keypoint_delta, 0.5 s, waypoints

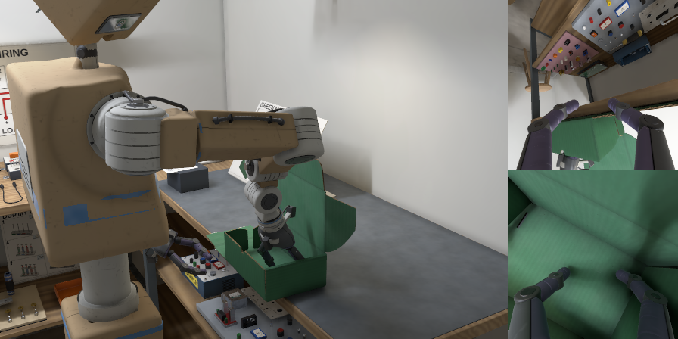R 63 640 1208, 23 93 28, 79 -1 -62, 70, tips 0 -43 146, 0 43 147. L -148 679 1328, 85 51 -7, 18 -18 97, 43, tips 0 30 146, 0 -30 147. Base. Camera 659, -1 30 95, 100 2 0

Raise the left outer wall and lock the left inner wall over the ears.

R500506500501500496495501503t500500500i500496501 L504505497501497509503497500t500506500i500494500 B500500500
